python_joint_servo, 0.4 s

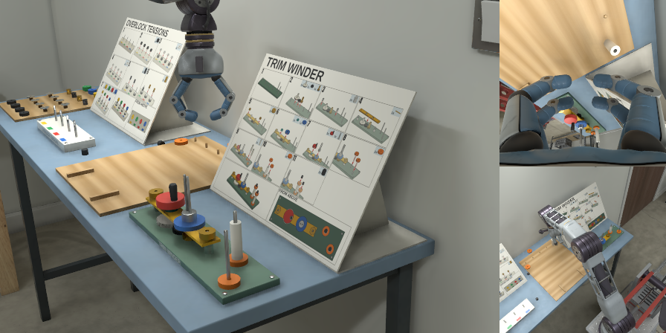R joints 99 36 76 -9 72 24, 172 -614 952, -14 9 -99, -50 -86 0, 28, tips 19 -22 130, 18 22 131, -18 21 130, -18 -22 131. Torso joints 300. Base. Camera -1006 -37 1335, 81 -47 -35, -51 -86 -4
arm.servo_j([1.735, 0.622, 1.327, -0.162, 1.258, 0.419])
arm.gripper.move(0.028)
arm.move_thumb(0.019, -0.022, 0.130)
arm.move_index(0.018, 0.022, 0.131)
arm.move_middle(-0.018, 0.021, 0.130)
arm.move_ring(-0.018, -0.022, 0.131)
torso.move(0.300)
base.move(0.000, 0.000, 0.000)

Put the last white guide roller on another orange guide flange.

arm.servo_j([1.734, 0.815, 1.066, -0.159, 1.326, 0.400])
arm.move_ring(-0.018, -0.021, 0.130)
